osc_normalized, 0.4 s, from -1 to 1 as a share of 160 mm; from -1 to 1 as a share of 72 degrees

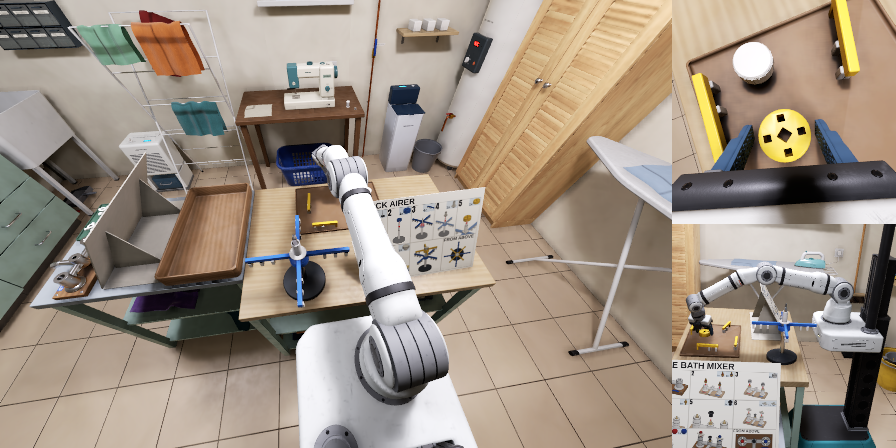R 753 -36 26, -16 -47 -87, -94 33 -1, 71. Base. Head -9 51. Camera -1 138 756, 62 -10 -78, -16 -99 0

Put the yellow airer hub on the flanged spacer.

[0.002, -0.001, -0.002, 0.000, 0.000, 0.000, 0.15, 0.000, 0.000, 0.000, 0.000, 0.000]
